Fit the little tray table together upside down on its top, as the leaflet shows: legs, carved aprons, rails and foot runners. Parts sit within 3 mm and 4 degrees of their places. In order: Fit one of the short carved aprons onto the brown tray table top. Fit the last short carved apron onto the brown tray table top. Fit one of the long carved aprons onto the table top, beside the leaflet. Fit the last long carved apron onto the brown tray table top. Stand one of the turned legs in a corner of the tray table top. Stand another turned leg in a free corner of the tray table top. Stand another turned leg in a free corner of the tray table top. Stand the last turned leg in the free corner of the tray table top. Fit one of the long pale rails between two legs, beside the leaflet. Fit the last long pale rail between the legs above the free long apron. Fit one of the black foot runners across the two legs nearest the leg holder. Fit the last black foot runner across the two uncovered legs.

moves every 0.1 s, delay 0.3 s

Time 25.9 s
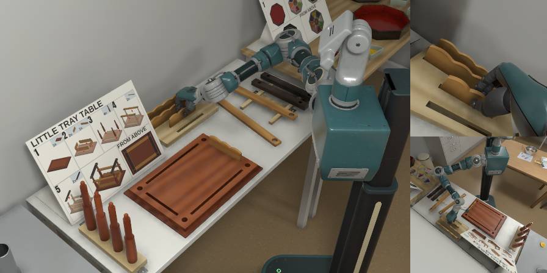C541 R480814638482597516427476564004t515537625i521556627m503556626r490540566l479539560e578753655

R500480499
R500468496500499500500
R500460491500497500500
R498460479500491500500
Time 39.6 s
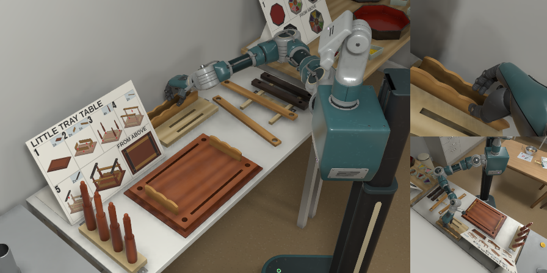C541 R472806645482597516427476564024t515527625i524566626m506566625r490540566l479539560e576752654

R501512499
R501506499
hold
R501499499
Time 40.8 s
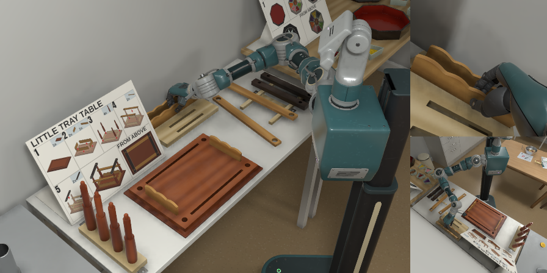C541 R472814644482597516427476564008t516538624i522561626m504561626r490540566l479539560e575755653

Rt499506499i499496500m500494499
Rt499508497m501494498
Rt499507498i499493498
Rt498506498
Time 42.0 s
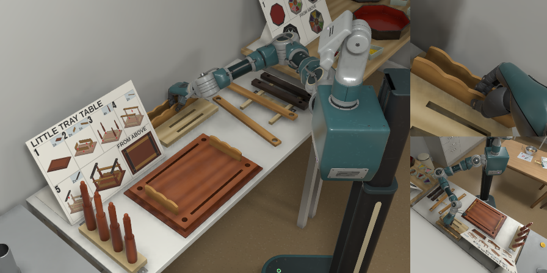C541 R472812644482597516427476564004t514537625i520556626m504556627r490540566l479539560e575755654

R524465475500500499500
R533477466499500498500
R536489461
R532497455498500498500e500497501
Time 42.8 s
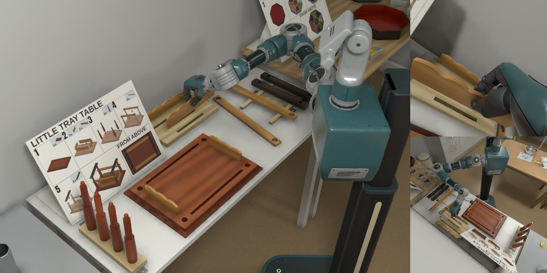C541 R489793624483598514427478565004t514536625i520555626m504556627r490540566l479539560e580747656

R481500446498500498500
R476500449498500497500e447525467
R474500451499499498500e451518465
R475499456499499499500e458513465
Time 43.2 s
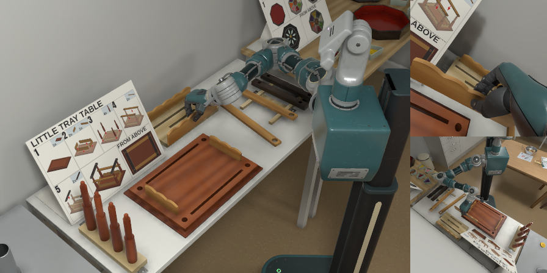C541 R489793603486598512426482565004t514536625i520555626m504556627r490540566l479539560e565758650

R478501461499500499500e466511468
R483508470
R488515478
R494517488
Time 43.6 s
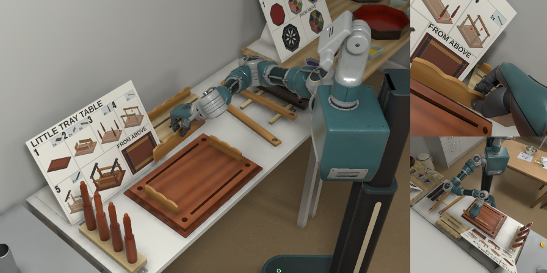C541 R478793584489599510425485565004t514536625i520555626m504556627r490540566l479539560e544766636

R499514494
R501508498
hold
hold
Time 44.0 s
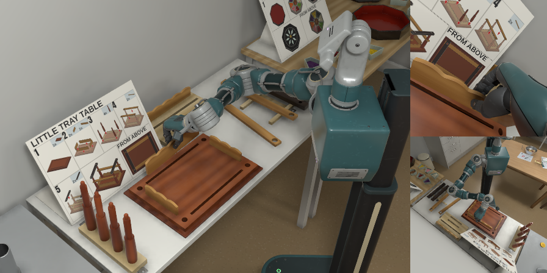C541 R473799576490599510426486565004t514536625i520555626m504556627r490540566l479539560e537770627

hold
R500512500501501501500
R500523500503502501500
R501523499503502501500
R501513498
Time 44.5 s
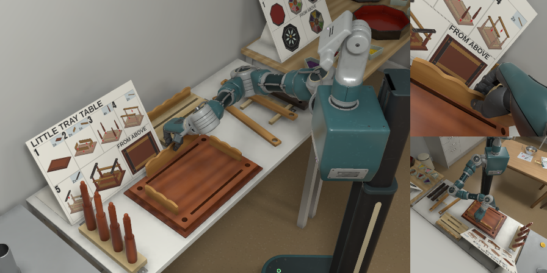C541 R473801576489599509426486565004t514536625i520555626m504556627r490540566l479539560e537772627

R500506498
R500504498
R500503499499500501500
R501504499
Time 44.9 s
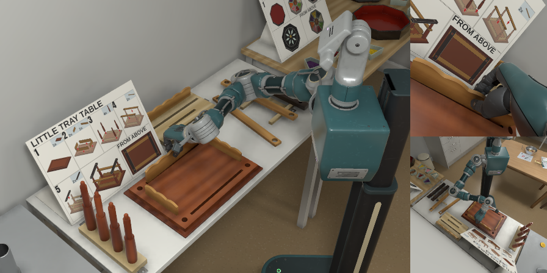C541 R473809576488599512427483567004t514536625i520555626m504556627r490540566l479539560e538775626

R501502500499500501500
hold
hold
hold
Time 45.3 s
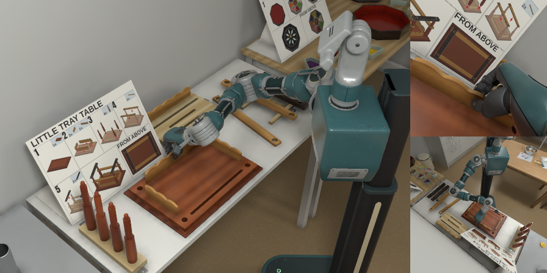C541 R473811576488599512427483567004t514536625i520555626m504556627r490540566l479539560e539776626

R502504499e501499502
R502509500499500501500e503500503
R502507500
hold
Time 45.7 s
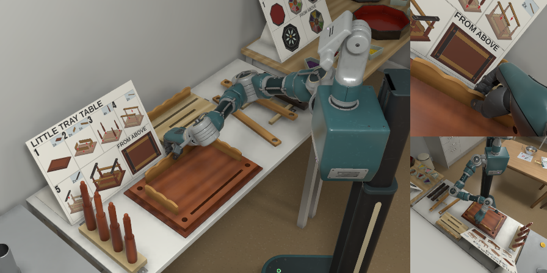C541 R473811576487599511427483567004t514536625i520555626m504556627r490540566l479539560e539776626

R501500499
hold
Rt498493500i500504501m500504500
Rt499494499i499504500
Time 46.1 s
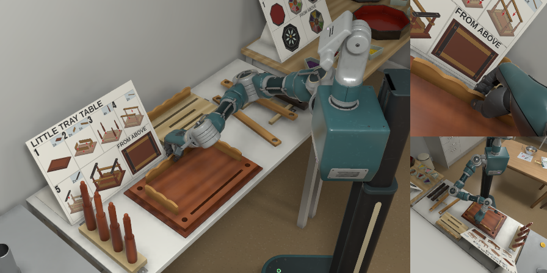C541 R473813576486599510428483567004t514536625i520555626m504556627r490540566l479539560e540776627

Rt500495499m501504500
Rt499492499i500504500m500504499
Rt499494500i501504500m500504499
Rt499496500i501504500m499504499
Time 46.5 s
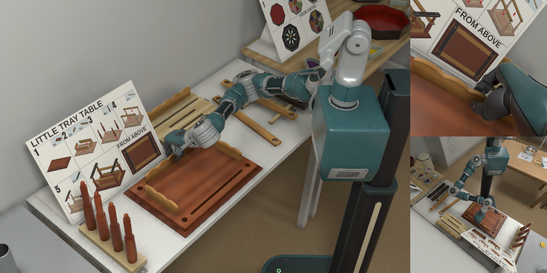C541 R473814576486599510428483567012t513532624i520558626m504559626r490540566l479539560e540776627

Rt499500501i501504500m499505500
Ri500504500
Ri500504500m500503500
Ri500504500
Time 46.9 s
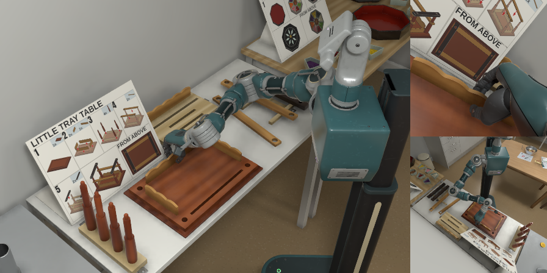C541 R473814576486599510428483567022t512526624i520563626m504564625r490540566l479539560e540776627

Ri500502500
Ri500500499
hold
R501498499t504501500i503499499m502499500
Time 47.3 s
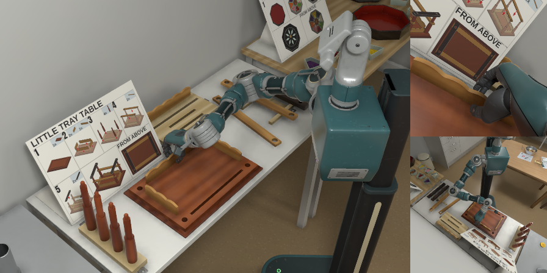C541 R473814576486599510428483567026t511527624i521568626m504567625r490540566l479539560e540776627

R501491499i503499500
R501481500
R500470504
R499464511501500501500
R497471526502500501500
R496483540503500502500e518481527
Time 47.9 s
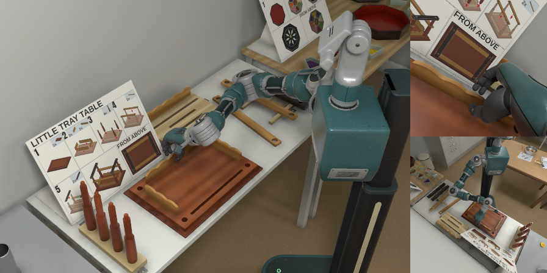C541 R473810576486599510428483567024t515527624i523566625m506566625r490540566l479539560e539775627

R495493550503500503500e527481532
R495497553503499503500
R495499554503499503500
R495499555503500503500
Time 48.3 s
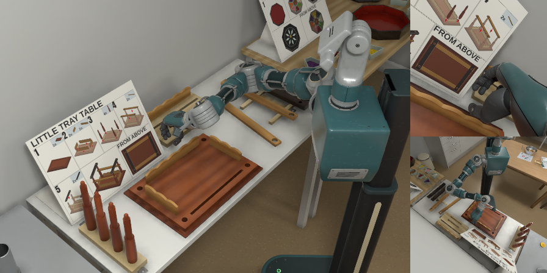C541 R472799587485598512428480566024t515527624i524566625m506566625r490540566l479539560e542769633

R495499555503500504500
R495499555504500504500
R495500555504499503500e527481516
R495499554503499503500
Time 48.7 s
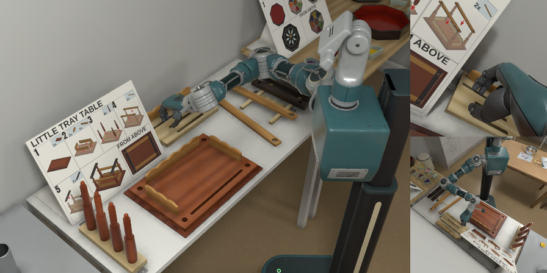C541 R469799609481597516428475565024t515527624i524566625m506566625r490540566l479539560e556762645

R495499552503500503500
R496500547503500503500
R497506538503500503500
R498512529
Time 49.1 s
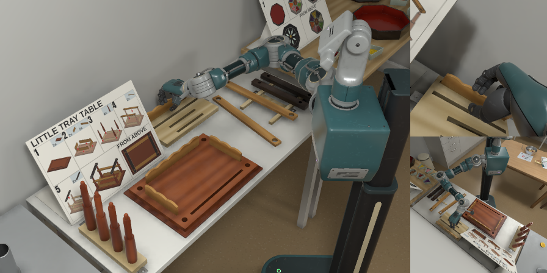C541 R467799632477595521429469563024t515527624i524566625m506566625r490540566l479539560e567755651

R500516516
R501513506501500501500
R501508500
hold
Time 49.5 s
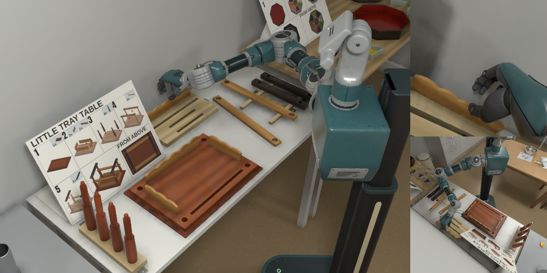C541 R465801649474594524430465562024t515527624i524566625m506566625r490540566l479539560e573753653

hold
hold
hold
hold
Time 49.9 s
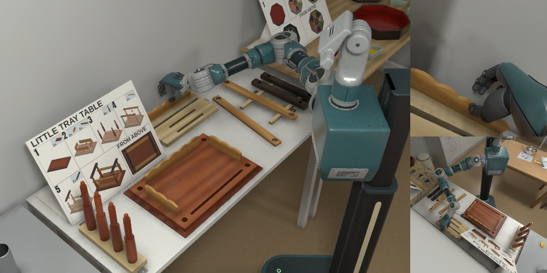C541 R465805651473593524430464562024t515527624i524566625m506566625r490540566l479539560e573754653

R501498499
hold
R500498499
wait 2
R501505499
R502511499499499500500t500505499i500498499m500498499
R502515499t500501500i500499500m500498500
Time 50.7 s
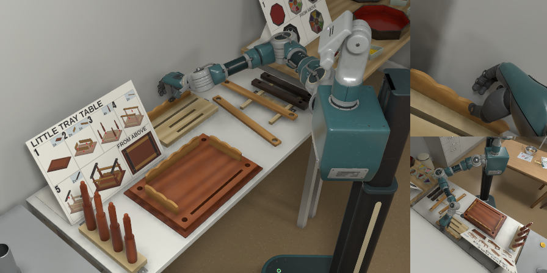C541 R465805651473593524430464562024t515527624i524566625m506566625r490540566l479539560e573754653

R501515499t500505499i500498500m500498500
R501514498t501510497i499495499m500496498r500500497l500500497
R501512499t500499500i500500501m501500500r499500500l501500500
R501507499i500501500r500500501l500500501
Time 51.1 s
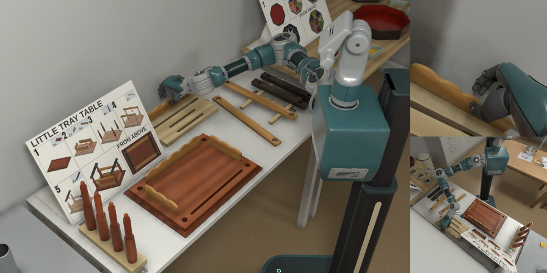C541 R465810651473593523430464561020t515530624i524565625m506565625r490540566l479539560e573755653

R501502499
Rm500501501
hold
Rt500507500i498496500m498496500
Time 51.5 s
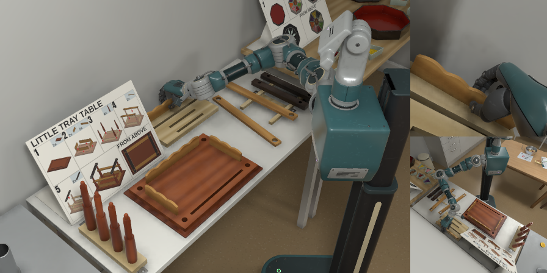C541 R465814651473593523430464561018t515531624i523564625m507564625r490540566l479539559e572757653

Rt500506501m498496501
Rt500506501m498496501
Rt501505500i500496500m499496500
Ri500496500m499494499
Ri500496500m500494499
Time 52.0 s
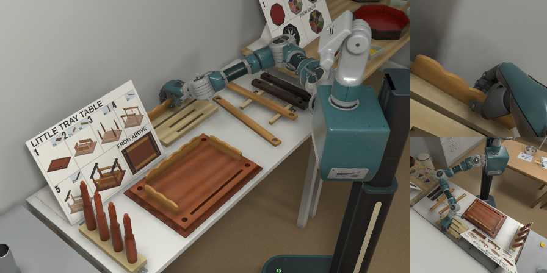C541 R465814651473593523430464561012t515534625i522561625m505561626r490540566l479539560e572757653

Rt500505499i499496500m500494499
Rt500509498i499496500m500494498
Rt500512497m500493497
Rt500514496i499496500m500492496
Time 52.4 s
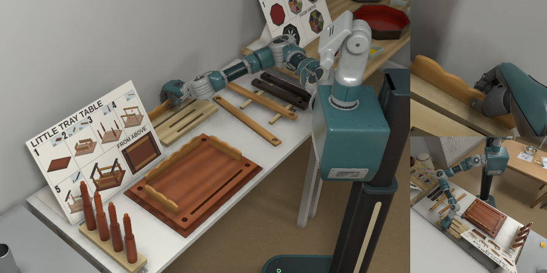C541 R465814651473593523430464561006t516536625i522558625m504557626r490540566l479539560e572757653

Ri500495499
Rt499512496i500494498m501492496
hold
hold
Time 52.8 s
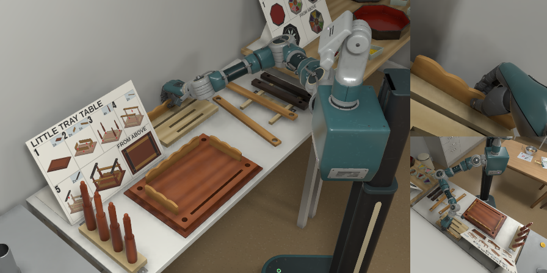C541 R465814651473593523430464561004t515538625i521557627m503556626r490540566l479539560e572757653

hold
R501500500
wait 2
R501490500
R501479499
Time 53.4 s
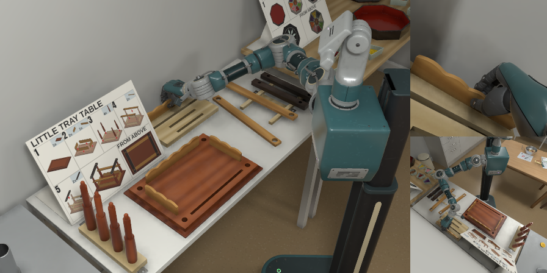C541 R465814651473593523430464561004t515537625i521556626m504556626r490540566l479539560e572757653

R503465497
R507459492
R518460482500500499500t498503498m500499499
R530468472499500499500t498505498m500498499
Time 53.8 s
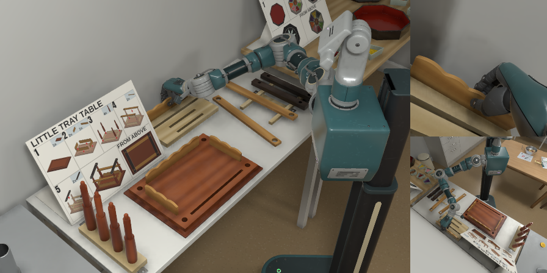C541 R465810651473593523430465561004t515537625i521556626m504556626r490540566l479539560e573755653

R539480465498500499500t498507497
R542491462498500498500t499511496m500496498
R543498460t500514496m501495498
R542501458499500498500t501515495m501493497
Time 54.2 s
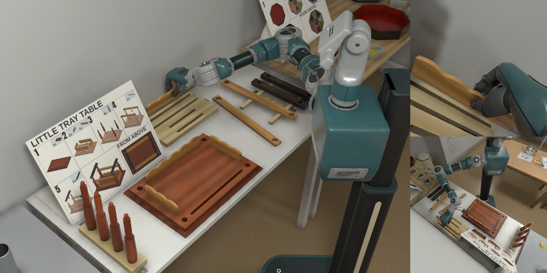C541 R472795645473594523429465562005t514536625i521555626m504556626r490540566l479539560e577749655

R540501455498500498500
R536500453498500497500e492506498
R531500449498500497500e480513495
R525500450
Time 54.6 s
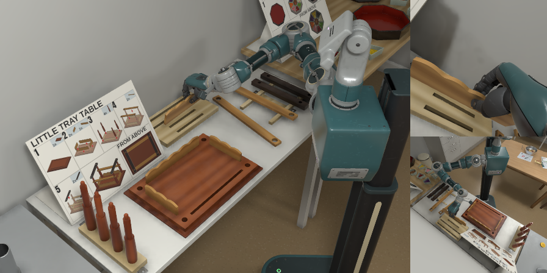C541 R489793629475594521429467562003t513537625i521556626m504556626r490540566l479539560e583745656

R515501466499500498500
R506501486
hold
R501499499
